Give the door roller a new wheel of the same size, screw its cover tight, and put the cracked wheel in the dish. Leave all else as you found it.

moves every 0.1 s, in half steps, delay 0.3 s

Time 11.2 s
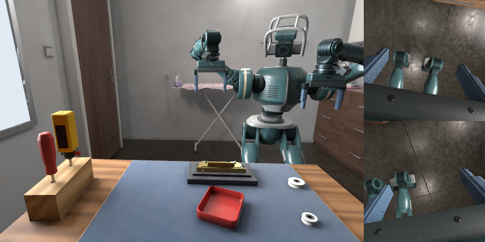C516 R530530476499600499401499516110e524485551 L631543445500600500401500516110e701500471

hold
B502499499
B506496497
B511491495
B516487492
B522483489
B527479486
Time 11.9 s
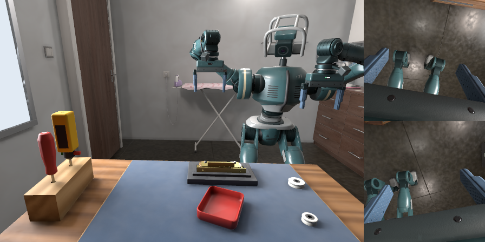C516 R530529476499600499401499516110e524485550 L630543444500600500401500516110e700500470

B531475484
B535472482
B539469481
B542467479
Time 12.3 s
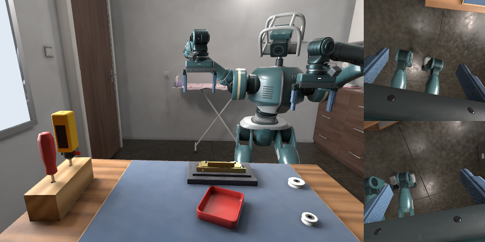C516 R516530471499600499402499520110e515485546 L615543435500600500402500520110e688500460

B544465478
B546464477
B548462476
B548462476
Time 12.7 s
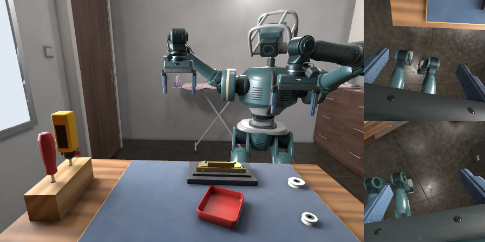C516 R494530464499600499403499526110e498485540 L590543423500600500404500526110e666500444

B548461476
B547462476
B546463477
B544465478
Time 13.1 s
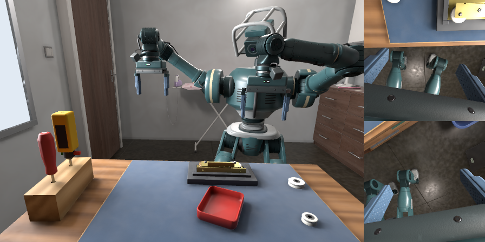C516 R466530458499600499406499533110e476485533 L560543409500600500406500533110e637500425

B541467479
B538470480
B535472482
B532475484
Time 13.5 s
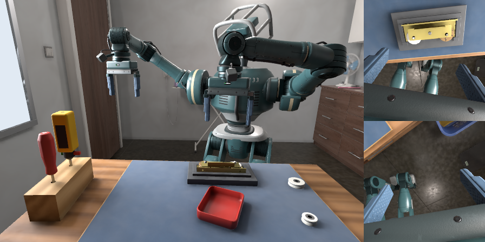C516 R440530454499600499408500539110e455485528 L529543398500600500408500540110e607500408

B527479487
B522483489
B517487492
B511491494
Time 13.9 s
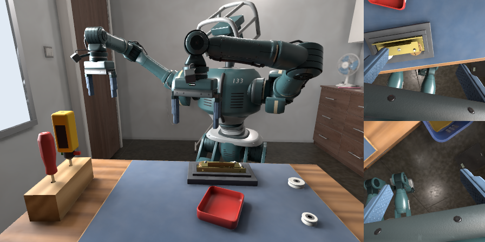C516 R420530452499600499410500544110e438485525 L506543392500600500411500545110e583500397

B506496497
hold
hold
hold
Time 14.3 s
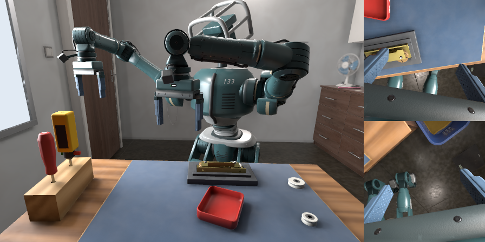C516 R411530452499600500411500546110e430485524 L496543390500600500412500547110e572500392

hold
hold
hold
hold
R497500503500502500500
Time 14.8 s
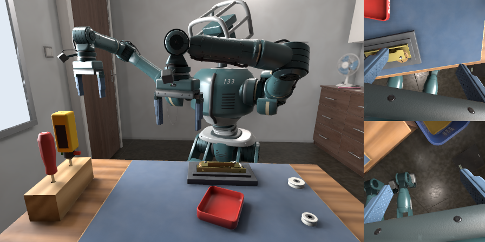C516 R412530451499600500411499546110e430485524 L497543390500600500412500547110e571500392

R496498507500504500500
R494496510497506500500
R490496515496508502500
R489494519496510502500e504502522
R487494524496514499500e505502525
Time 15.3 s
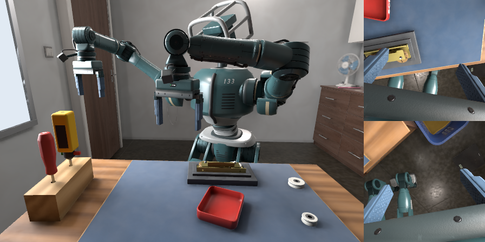C516 R411529453499600499412500548110e429485524 L496543389500600500412500547110e571500392

R486494528494516498500e502508531
R484494531493516499500e502512534
R484496534493518499500e502514537
R485498535494520498500e501518538
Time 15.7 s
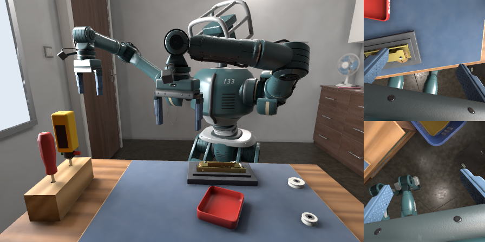C516 R409528456499600496416501555110e430486529 L497543389500600500412500547110e571500392

R485502535493522496500e500524540
R487504533490522496500e501528541
R489506533490522494500e501530541
R492510530490522494500e500534537
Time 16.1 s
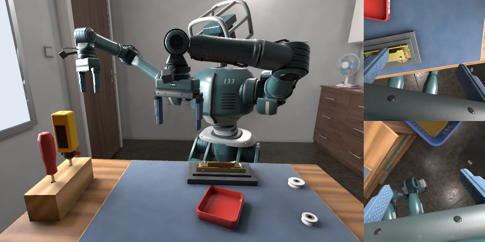C516 R405527464499600491425506565110e430489537 L496543389500600500412500547110e571499392

R493514526489522491500e498540536
R497516521489520491500e496542531
R500518516489520491500e495546527
R503520508489518488500e493550520
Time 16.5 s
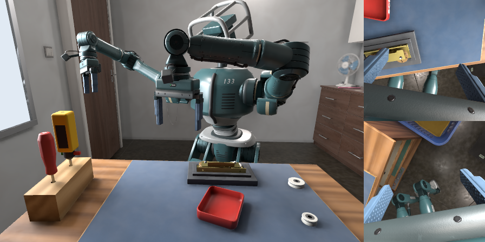C516 R403529471502598481439516578110e430496547 L496543389500600500412500547110e571500392

R507522501489516488500e491550513
R512520492489514488500e491550511
R517518483489512488500e487550502
R520516477489508488500e484548491
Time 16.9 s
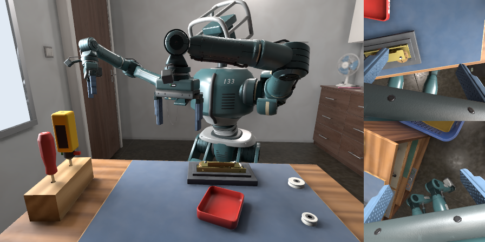C516 R403534474507596472453528584110e429507553 L496543389500600500412500547110e571500392

R524512470491506489500e482548484
R527508463492506491500e480544477
R531504458494504492500e478536473
R534498455492502493500e479530466
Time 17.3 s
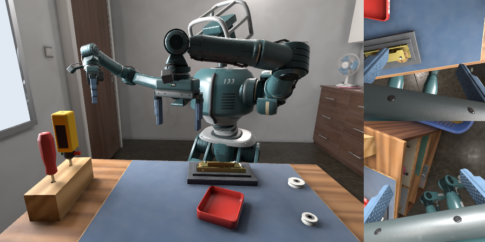C516 R407537470513592463462539584110e426518553 L496543389500600500412500547110e571499392

R538492454494500495500e480526462
R539488452496500499500e480518456 Le502498501
R542482452496498502500e484508454
R545476452e483498453 Le500500500
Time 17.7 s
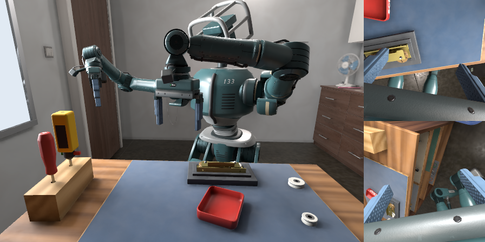C516 R414538461517589458467545583110e422526547 L496543389500600500412500547110e571500392

R544474456497498503500e487494457
R543472460496498507500e490488457
R544472464498498509500e492480461
R542470467498500509500e493474462
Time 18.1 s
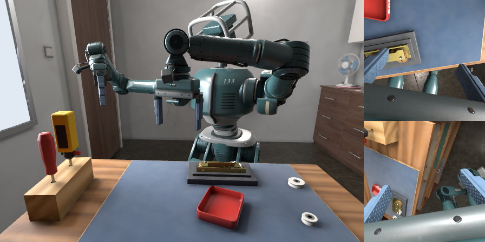C516 R423534450516588456466547582110e418528537 L496543389500600500412500547110e571499392

R539470473498500511500e496470462
R537470476499500513500e498466466
R534470479498502511500e501464469
R533474484498502511500e502466473
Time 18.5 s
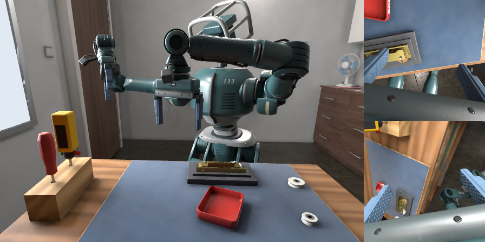C516 R432527443511589455462546581110e416524528 L496543389500600500412500547110e571499392

R529476488498504514500e504464480
R525476490498504514500e506464481
R524478491498504511500e506468484
R519482493498504511500e506470490
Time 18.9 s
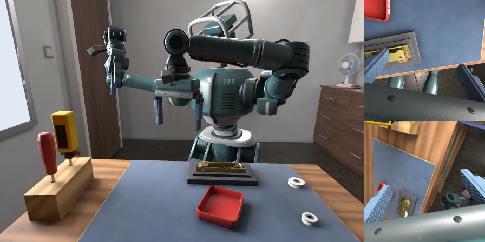C516 R439522439502589454459543581110e416517521 L496543389500600500412500547110e571499392

R515484495498504511500e507472492
R514484496498504509500e507476492
R511486496499502507500e507478495
R508490499499502507500e506482500
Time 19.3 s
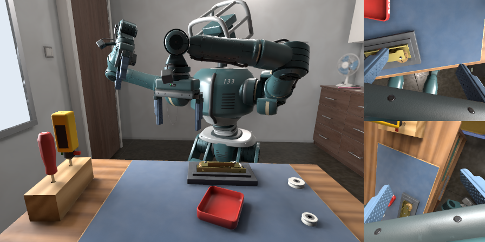C516 R445516437491588453458540582110e417509518 L496543389500600500412500547110e571499392

R506492500499502504500
R504494498500502503500
hold
R502500501499500502500
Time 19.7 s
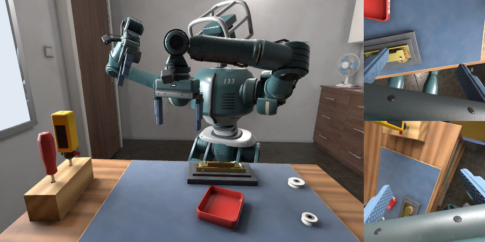C516 R447514436485586452457538582110e418504516 L496543389500600500412500547110e571499392

hold
R500500500
hold
L501500498499502502466
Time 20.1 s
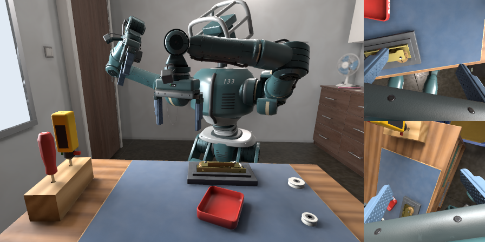C516 R448513436483586452457538582110e419503516 L496543389500600500412500547110e571499392

L507496498495508506500
L514494496491516511500
L521492494488522514500
R500502494502502501460 L521490494487526515500
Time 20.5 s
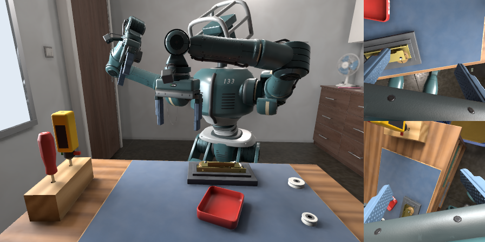C516 R447513436483586452457538582110e419503516 L497543389499600499412500548100e571499392

R495516469505508507460 L521488494486526517500
R492534440508516515460 L522490493487526518500
R490544420511522521500e520468416 L522490493487526518500
R488546413514524523500e529466403 L521490494486526517500
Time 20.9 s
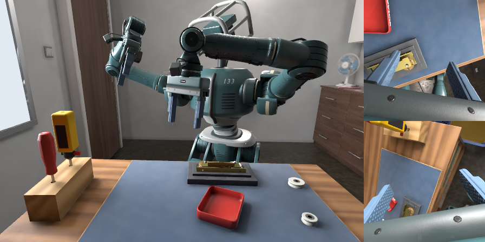C516 R447514435482586453458537583103e419503515 L501541388487599491422496563076e581499390

R488548413513524525500e536476396 L521490494486526517500
R490550411513526525500e542484394 L521490494486526517500
R488548410513526525500e552490392 L522490496487526515500
R488546410511524523500e559500393 L522488496487526515500
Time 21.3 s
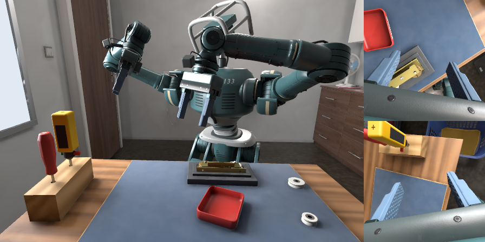C516 R445523417462586466468523592068e423497498 L506539387472595484437494577076e593501388

R490546411511524523500e569510393 L521490497486526517500
R490544414511524523500e578518396 L521490497486524517500
R492540424510520522500 L518490497490522515500
R495532439508516518500 L513492498492518512500
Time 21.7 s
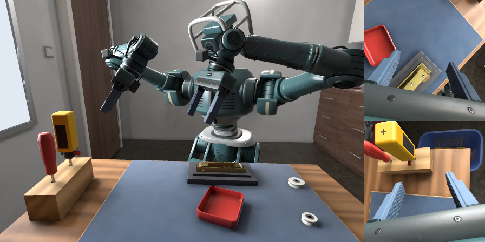C516 R443534398442580483484509598068e434495474 L510536386457588482455496589076e606504388

R496518465505510510500 L507496498495510506500
L503498500
hold
hold
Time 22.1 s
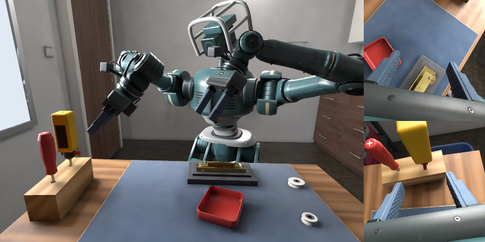C516 R441541383430571499498500600068e450501454 L514534385445582482469500595076e616509389

R463504502
R427510505
R408514505499500502500
R412512503e469508521
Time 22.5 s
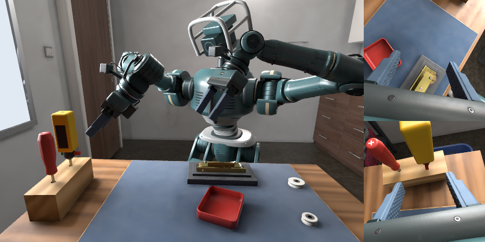C516 R441542382430571499498500600068e452502453 L514534385445582482469500595076e617509389

R422508501e477504520
R438504499
R464502498
hold
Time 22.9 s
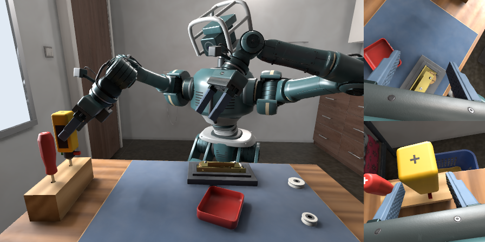C516 R421544383429570499498500600068e445504457 L514534385445582482469500595076e617509389

R500498500
R500498500500498500461
hold
hold
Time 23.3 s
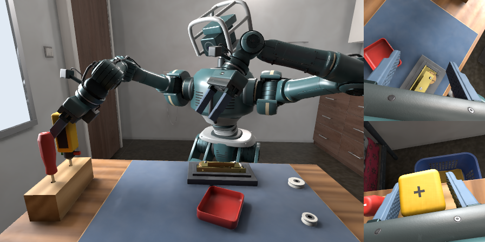C516 R415544383429571499498500600068e443505458 L514534385445582482469500595076e617509389

hold
hold
hold
hold
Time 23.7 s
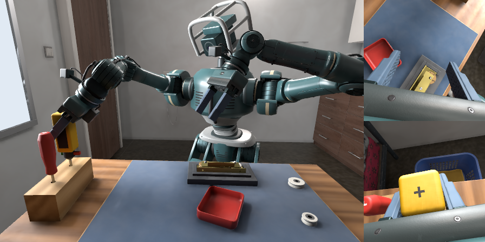C516 R415544383429571498497500600045e443505458 L514534385445582482469500595076e617509389

hold
R500476500
R500450500498502499500
R503428500
R503426500
R503434500
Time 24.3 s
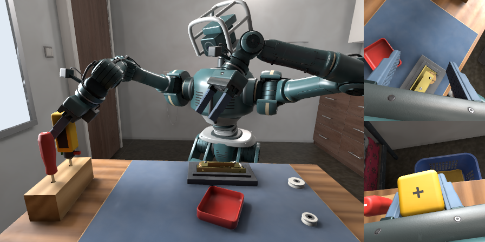C516 R415543383429571498497500600042e443504458 L514534385445582482469500595076e617509389

R503450500498498499500
R520472496497488497500e501480511
R538492493497478495500e486484522
R549498492495470493500e476486530
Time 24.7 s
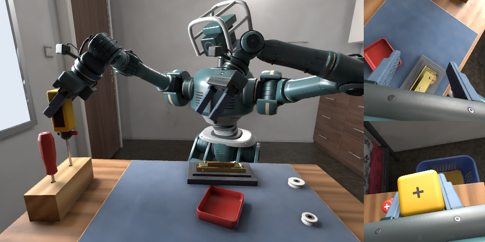C516 R415528383430571499498500600042e446499458 L514534385445582482469500595076e617509389

R553500491494466492500e475490531
R556500491494464492500e476494527
R556500491494464492500e478496526
R556498491494466492500
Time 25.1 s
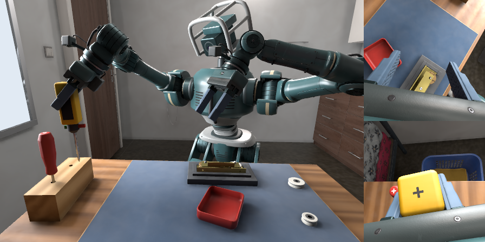C516 R422525382433573486483503599042e444495462 L514534385445582482469500595076e617509389

R558498492494466492500
R558498492494464492500
R558500492495464490500
R559500490495464490500
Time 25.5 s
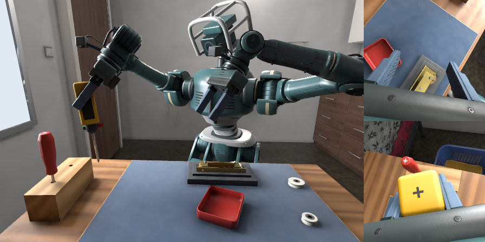C516 R433525380442575468461509591042e439495468 L514534385445582482469500595076e617509389

R560500492494466492500
R559498493494466492500e489504512
R559496493494464492500
R559496493494464492500
